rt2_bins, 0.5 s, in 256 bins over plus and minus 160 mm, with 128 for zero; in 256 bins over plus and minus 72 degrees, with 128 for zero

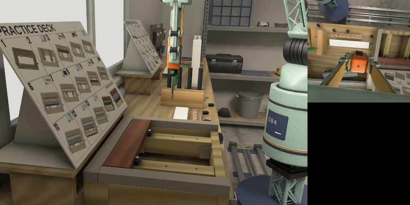R 728 109 268, 0 0 -100, 55 84 0, 41. Base. Camera 1155 1000 388, -35 -89 -28, -93 36 3

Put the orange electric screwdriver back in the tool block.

0 67 58 128 128 128 127 209 128 128 128
